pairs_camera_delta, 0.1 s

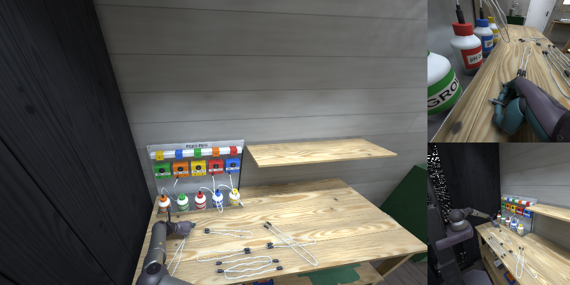R -179 547 946, -2 50 87, 100 -2 3, 1, tips 18 35 106, 18 58 108, 7 44 70, -10 40 63, -21 39 56. Base. Camera 928, 0 -88 -47

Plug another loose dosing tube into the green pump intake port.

position x=+0 y=-18 z=-10 rotation rx=+0.1 ry=+0.0 rz=+0.0 grip=-1 thumb thumb_x=+1 thumb_y=+13 thumb_z=-7 index index_x=+3 index_y=-14 index_z=-7 middle middle_x=+0 middle_y=+0 middle_z=-2 ring ring_x=+0 ring_y=+0 ring_z=-3 little little_x=+1 little_y=+1 little_z=-2 | base forward=+0 left=+0 turn_left=+0.0
